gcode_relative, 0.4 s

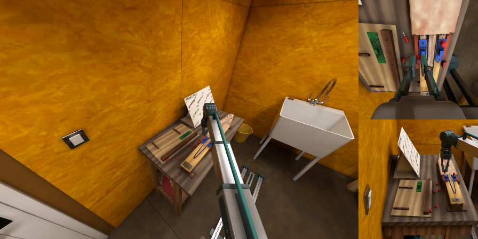R 648 507 135, 0 0 -100, 0 -100 0, 11. Base. Camera 21 226 788, 60 51 -62, 65 -76 0

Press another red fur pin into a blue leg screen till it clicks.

G91 G1 X11.0 Y-5.6 Z-2.5 A0.0 B0.0 C0.0 S0.3
